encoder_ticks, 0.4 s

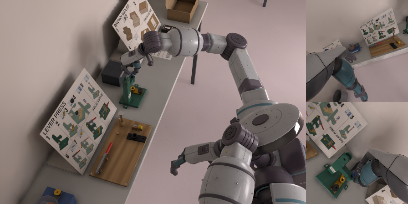R joints 111 85 -59 106 71 -75 20, 696 -584 152, -2 -18 -98, 100 -3 -1, 2, tips 21 43 153, 24 76 155, 9 55 79. L joints 161 45 -63 141 110 -107 99, 391 88 346, 0 0 -100, -100 0 0, 119, tips 21 14 152, 30 -130 154, 6 -130 154. Torso joints 279. Base. Camera 497 734 1460, 4 -65 -76, -100 -6 -1
3307,3012,1382,3258,2855,1191,2272,2,21,43,153,24,76,155,9,55,79,3882,2562,1332,3658,3297,833,3174,119,21,14,152,30,-130,154,6,-130,154,279,0,0,2048

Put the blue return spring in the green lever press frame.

3304,3011,1381,3257,2852,1194,2268,0,22,52,151,25,68,152,9,55,79,3882,2562,1331,3658,3297,833,3174,119,21,14,152,30,-130,154,6,-130,154,279,0,0,2048
